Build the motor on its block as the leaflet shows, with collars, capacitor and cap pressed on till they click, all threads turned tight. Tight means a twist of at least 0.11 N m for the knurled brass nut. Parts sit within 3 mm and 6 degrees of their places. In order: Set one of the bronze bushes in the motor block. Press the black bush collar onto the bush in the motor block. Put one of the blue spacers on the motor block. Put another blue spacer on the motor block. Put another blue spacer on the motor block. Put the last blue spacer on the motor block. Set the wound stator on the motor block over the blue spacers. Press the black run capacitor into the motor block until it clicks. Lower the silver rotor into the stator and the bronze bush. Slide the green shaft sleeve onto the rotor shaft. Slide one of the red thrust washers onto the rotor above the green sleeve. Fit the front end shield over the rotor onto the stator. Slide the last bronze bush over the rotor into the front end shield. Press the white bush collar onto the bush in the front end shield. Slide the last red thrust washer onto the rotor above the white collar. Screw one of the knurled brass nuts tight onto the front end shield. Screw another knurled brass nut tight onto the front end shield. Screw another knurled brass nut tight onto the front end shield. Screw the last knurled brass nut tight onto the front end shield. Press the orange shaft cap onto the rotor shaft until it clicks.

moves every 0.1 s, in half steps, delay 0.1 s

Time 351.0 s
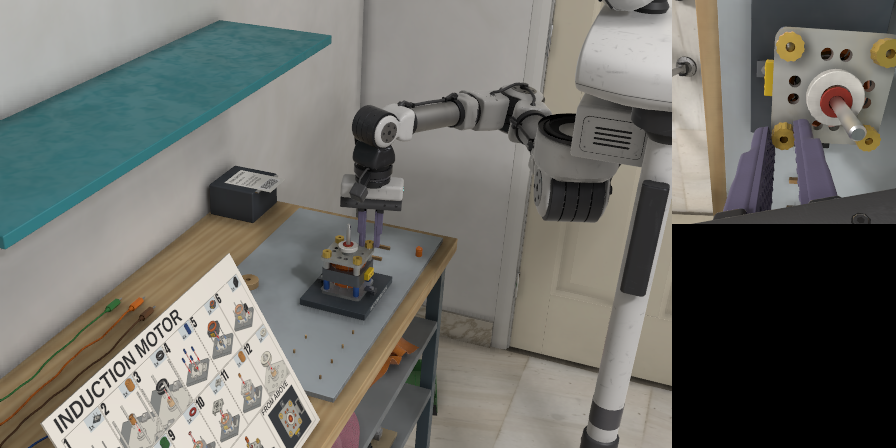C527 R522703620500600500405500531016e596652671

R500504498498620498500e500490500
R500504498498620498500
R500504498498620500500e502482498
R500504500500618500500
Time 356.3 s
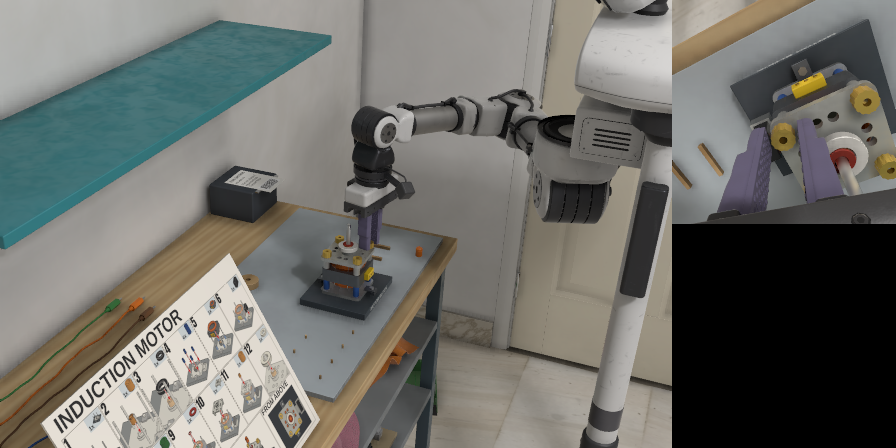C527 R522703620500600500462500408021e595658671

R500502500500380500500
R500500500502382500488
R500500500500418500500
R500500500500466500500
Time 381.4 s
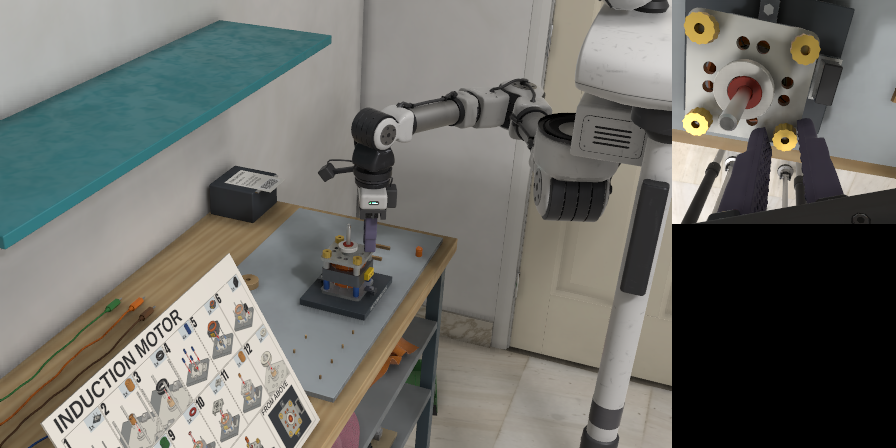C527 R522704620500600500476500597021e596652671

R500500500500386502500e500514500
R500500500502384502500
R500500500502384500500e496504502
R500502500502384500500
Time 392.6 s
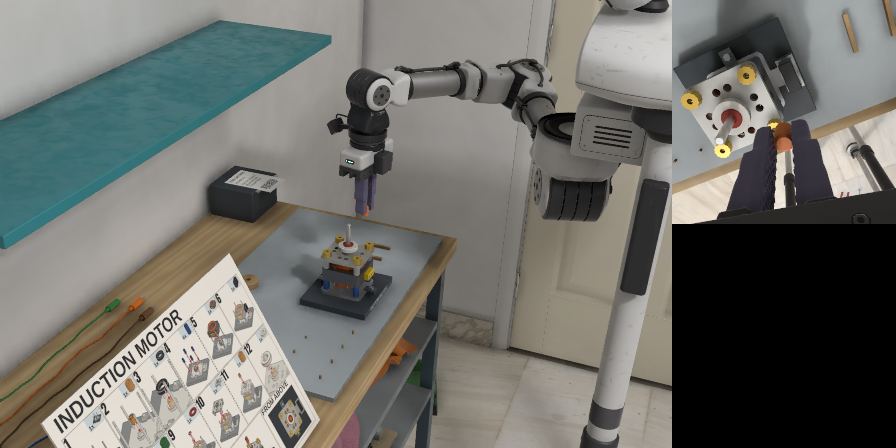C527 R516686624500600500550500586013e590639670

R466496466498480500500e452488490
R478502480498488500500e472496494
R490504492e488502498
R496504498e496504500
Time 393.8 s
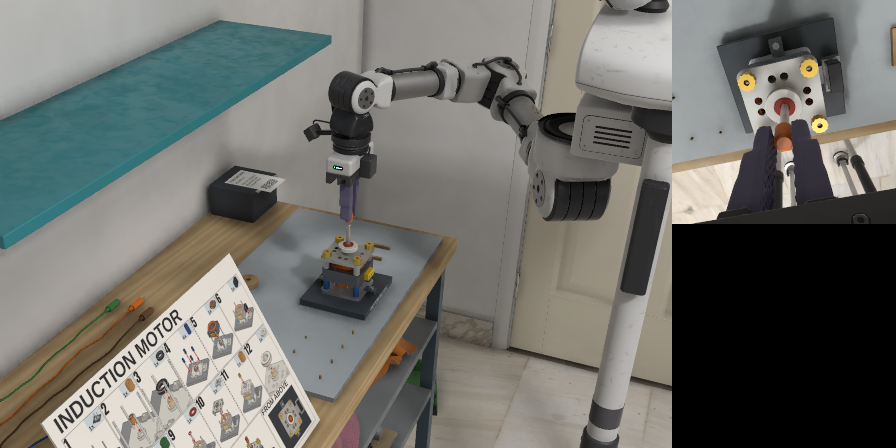C527 R512687616500600500539500592013e584640669

R500512500
R500508500
hold
hold
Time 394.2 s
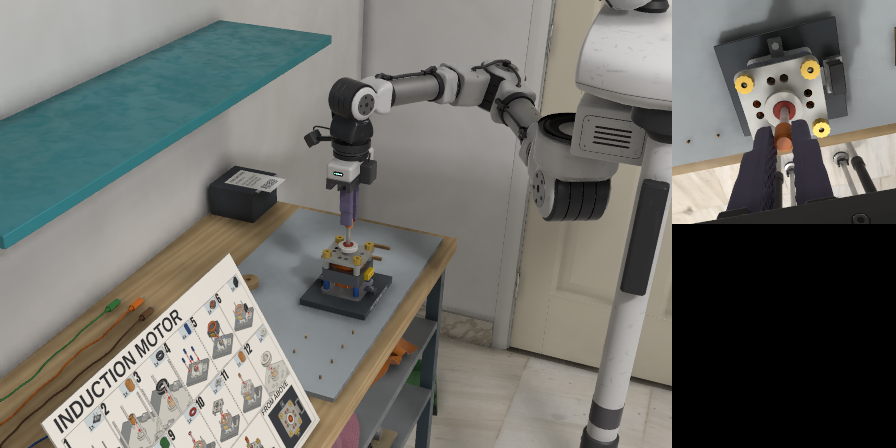C527 R512689616501600500539500592013e584641669

hold
R500506502
R500512502
R500512500
R500508500
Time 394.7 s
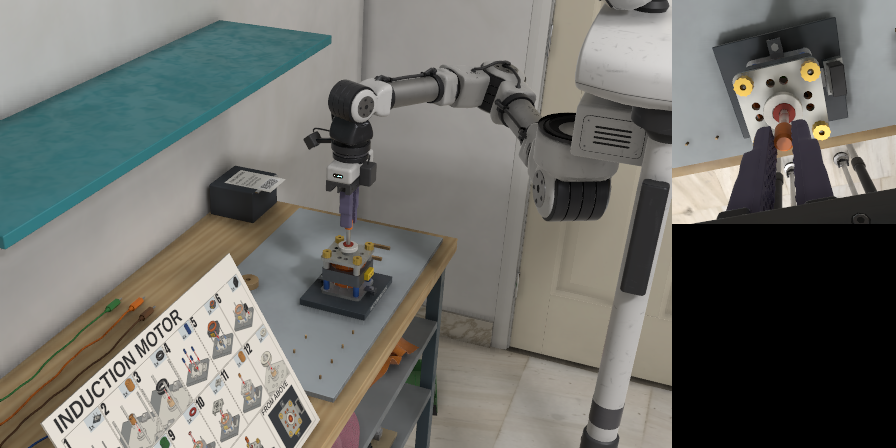C527 R512691617501600500539500592013e584642669

R500508500
R502514500
R500520500
R500526500500500500500
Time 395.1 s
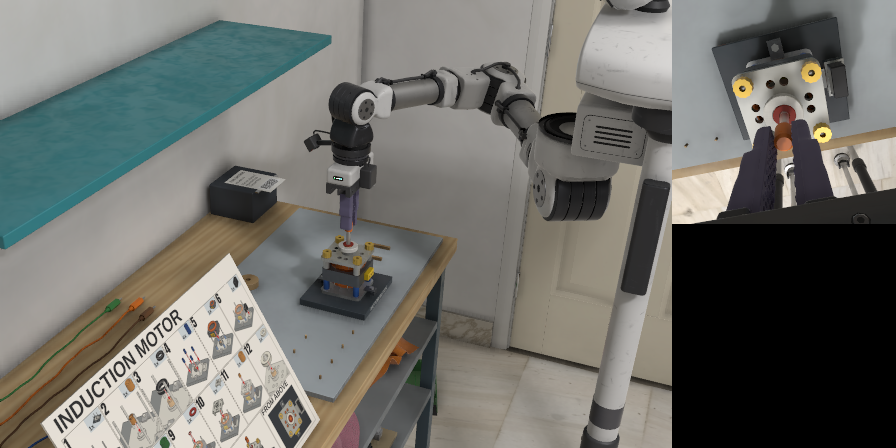C527 R512691616500600500539500592013e584642669

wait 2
R500518500
hold
R500516500
R500508500
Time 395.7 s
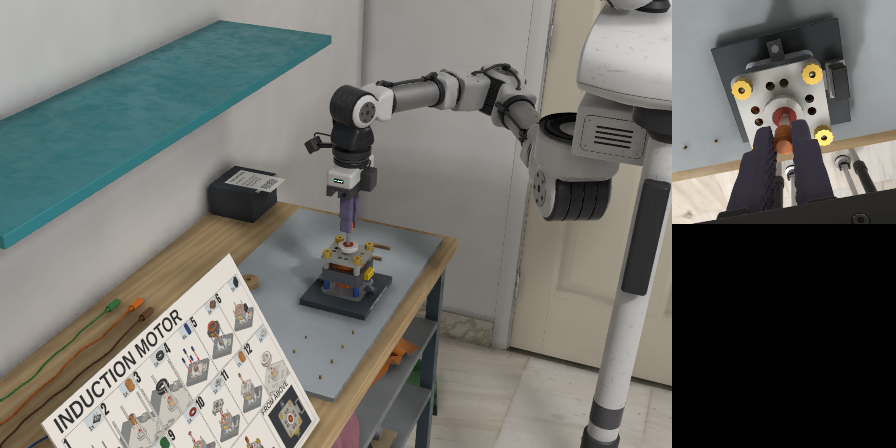C527 R512692616500600500539500592013e584643669

R500500500500500498510
R500498500500500500507
hold
hold
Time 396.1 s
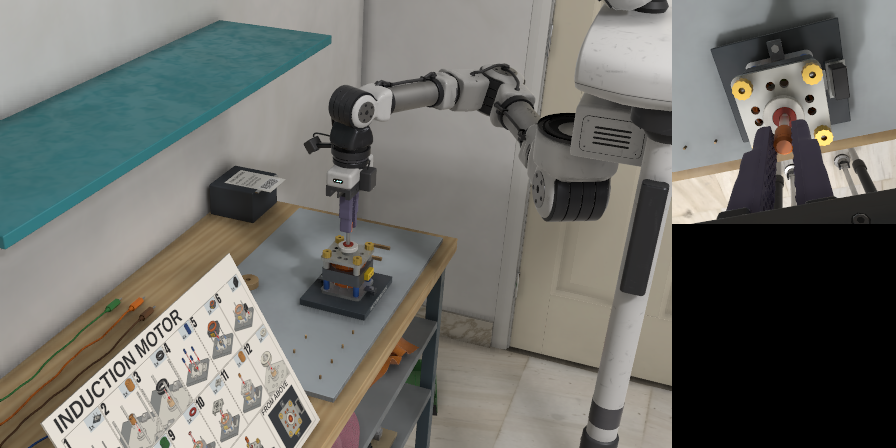C527 R512692616500600500539500592018e584643669

hold
hold
R500498500
R502478500e500480496
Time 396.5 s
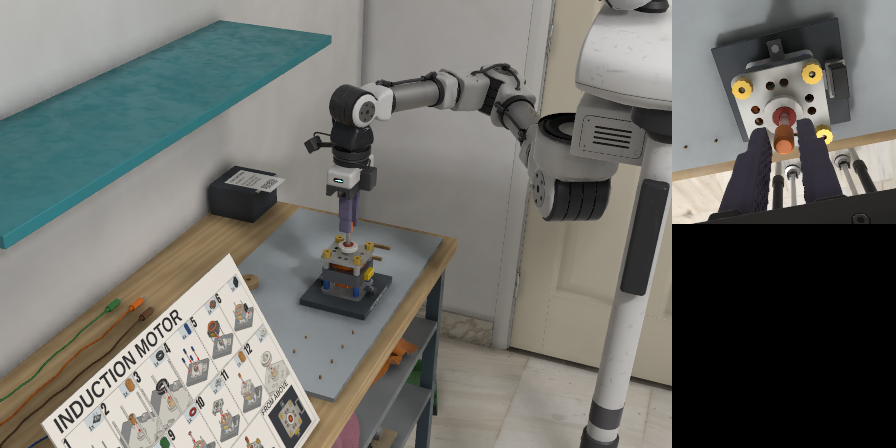C527 R512692616500600500539500592020e584643669

R502458500500500500540
R510456496500500500540
R524464490500500500540
R548470480500500500540
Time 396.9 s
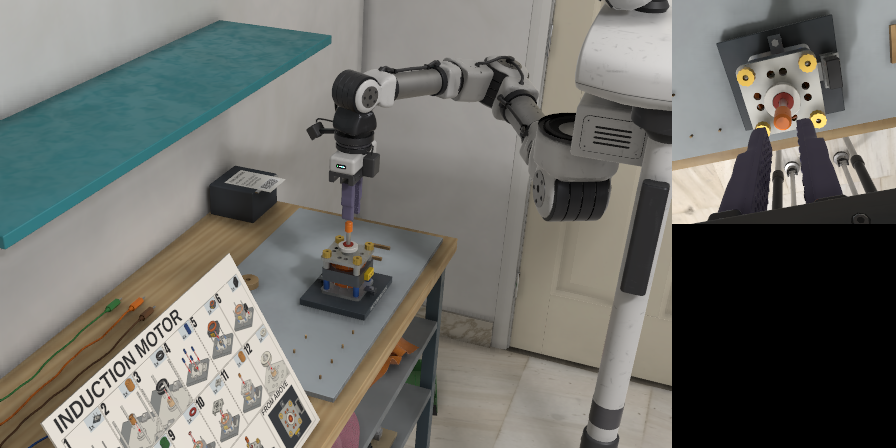C527 R514684615500600500539500592027e586638669

R566476472500500498540
R558482476500500498529
R536488486e522488500
R516494494500500500500
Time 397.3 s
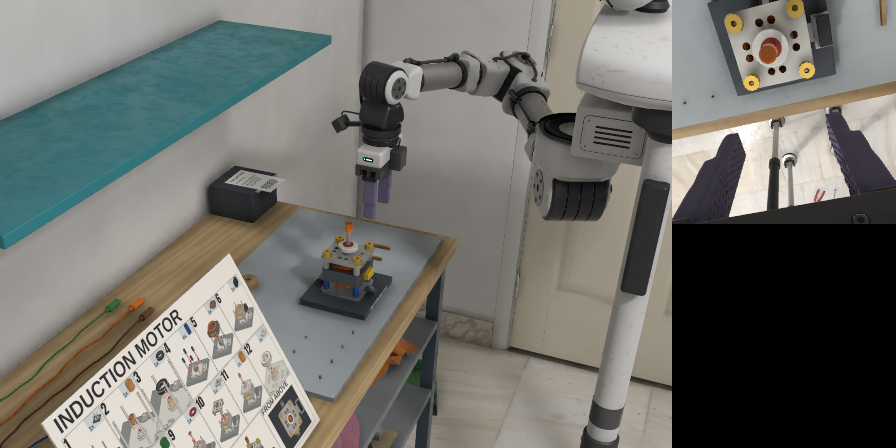C527 R525679611500600500539500592062e592636669

hold
hold
hold
hold
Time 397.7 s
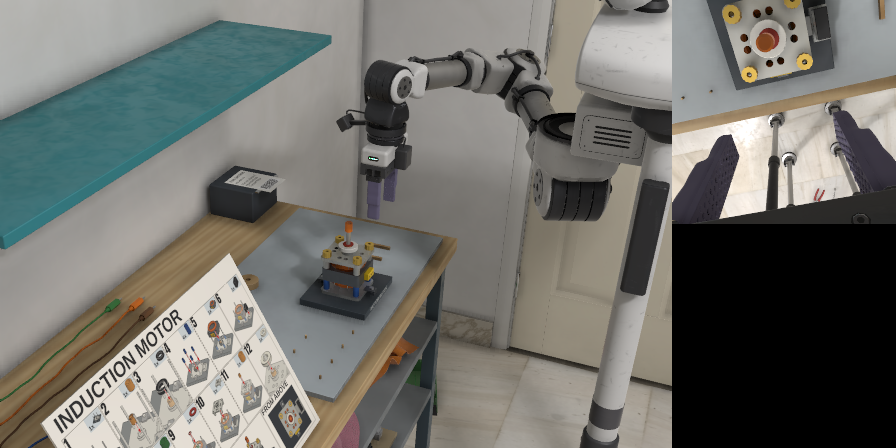C527 R526679611500600500539500592070e593635669

hold
hold
hold
hold
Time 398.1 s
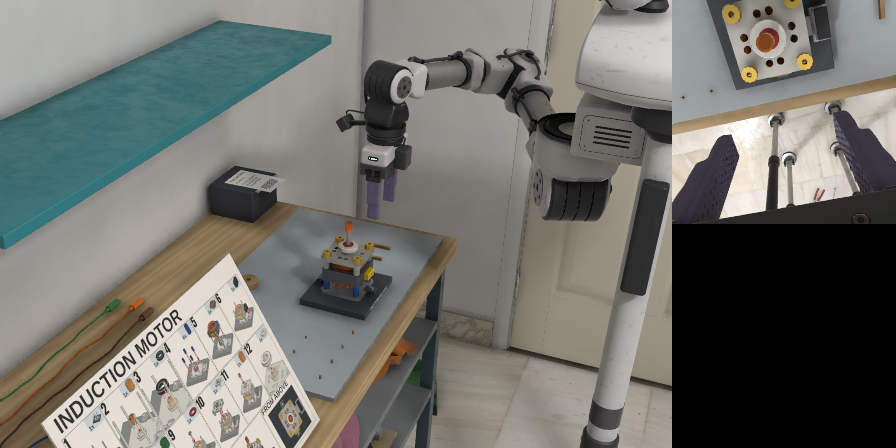C527 R526679611500600500539500592070e593635669

hold
hold
hold
hold
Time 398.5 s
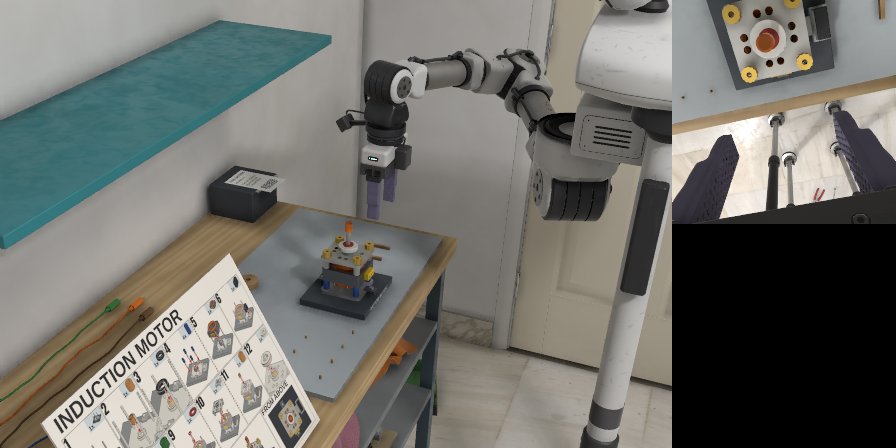C527 R526679611500600500539500592070e593635669

done
